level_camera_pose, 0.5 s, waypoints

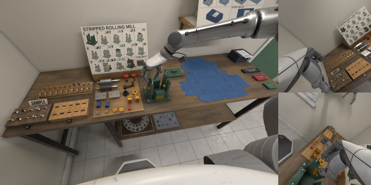R 71 436 448, 0 100 1, -98 0 -22, 29, tips 15 28 134, 25 73 136, 7 73 135, -11 74 131. L -569 157 219, 0 100 0, 16 0 -99, 104, tips 9 10 133, 25 -112 135, 6 -113 135, -11 -113 131. Base. Head -9 51. Camera 602, 0 78 62, 100 0 0
R518609362500600501402500478029t500500500i500500500m500500500r500500500 L358539305500600500516500401104t500500500i500500500m500500500r500500500 B500500500 E500500

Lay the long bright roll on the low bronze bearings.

R518609362500600501402500478046t496479502i496524502m499479477r499481486
